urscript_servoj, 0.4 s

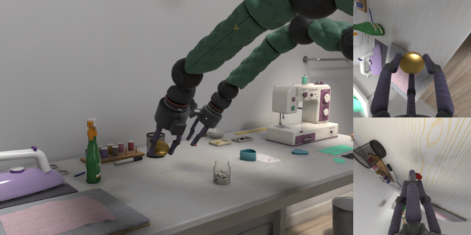R joints 41 58 -8 71 11 17 47, 651 -619 110, 54 -12 -83, -81 18 -55, 24. L joints -22 55 24 54 -8 26 117, 696 -176 193, 35 -39 -85, -93 -9 -35, 54. Torso joints 260. Camera 496 867 455, 14 -98 -17, -99 -15 0
servoj([0.7105, 1.0068, -0.1312, 1.2457, 0.1855, 0.2907, 0.8132]) # right
rq_move(196) # right
servoj([-0.3913, 0.9670, 0.4127, 0.9494, -0.1459, 0.4487, 2.0337]) # left
rq_move(121) # left
set_torso([0.260])

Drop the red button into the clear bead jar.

servoj([0.7420, 0.7656, 0.0691, 1.4515, 1.0648, 0.2438, -0.2182]) # right
rq_move(210) # right
rq_move(150) # left
